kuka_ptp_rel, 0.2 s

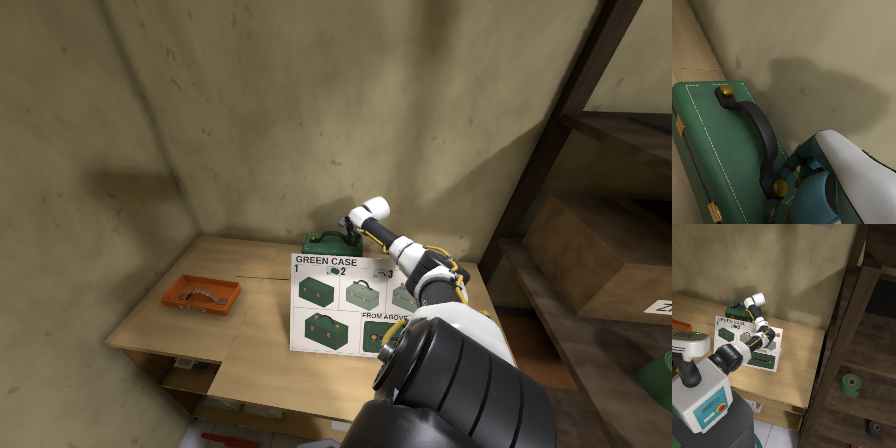R joints 11 58 62 50 -49 9, 411 -708 946, -1 -1 -100, 86 -51 0, 14, tips 15 26 124, 15 67 126, 6 42 73, -10 41 65, -22 40 58. Torso joints 451. Base. Head -54 37. Camera 41 -78 1568, 47 -65 -60, -81 -58 0

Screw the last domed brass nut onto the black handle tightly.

PTP_REL {A1 5.06, A2 0.15, A3 -6.06, A4 9.93, A5 -2.45, A6 -20.51}
SET_middle({middle_x -0.2, middle_y 0.3, middle_z 0.9})
SET_ring({ring_x 0.0, ring_y 0.0, ring_z 0.9})
